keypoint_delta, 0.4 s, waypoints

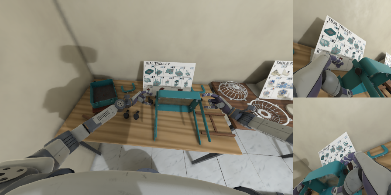R 380 495 398, -95 20 22, 20 -13 97, 76, tips 15 2 124, 24 92 126, 6 92 125, -10 40 67, -22 39 59. L 25 552 464, 94 33 -5, -9 11 -99, 76, tips 15 -1 125, 23 -93 125, 6 -92 125, -10 -40 66, -21 -39 60. Base. Head 5 49. Camera 678, 0 76 65, 100 0 0

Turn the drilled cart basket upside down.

R523539544514532470493530482t500500500i500500500m500500500r500500499l500500500 L523509499500500496501498505t500500500i500500500m500499501l500500499 B500499500 E500500
